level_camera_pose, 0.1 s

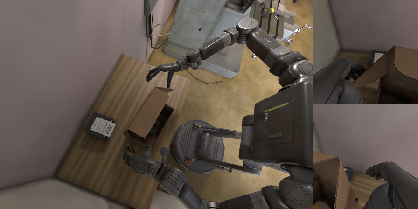R 74 669 353, -40 67 -62, -92 -32 25, 96, tips 15 -13 123, 21 106 124, 4 106 125, -12 107 122, -28 105 102. L -19 669 27, -10 81 58, 99 2 14, 72, tips 15 -3 124, 21 -91 125, 4 -90 125, -12 -91 122, -28 -92 108. Base. Camera 869, 9 94 33, 100 -10 0
R518667338460567438408468525096t500500500i500500500m500500500r500500500l500500500 L495667257490581558599502514072t500500500i500500500m500500500r500500500l500500500 B500500500

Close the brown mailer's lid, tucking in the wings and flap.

R519668333460567438409468525096i500499500r499500500l501501500 L500668259489581558599502515072t501499500
